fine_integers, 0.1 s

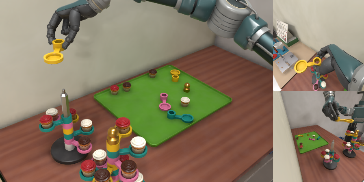R 761 -266 415, 20 55 -81, 94 -34 0, 26, tips 15 26 124, 23 67 125, 6 67 125, -10 43 56, -22 42 51. Base. Camera 432 463 778, 12 -82 -56, -98 -17 4
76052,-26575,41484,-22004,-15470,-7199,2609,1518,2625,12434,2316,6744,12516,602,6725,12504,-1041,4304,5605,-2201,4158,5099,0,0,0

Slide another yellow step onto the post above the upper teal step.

76054,-26587,38891,-21999,-15464,-7185,1066,1632,3990,12113,2240,6044,12404,579,6135,12297,-1055,4333,5590,-2126,4071,5172,12,6,-2
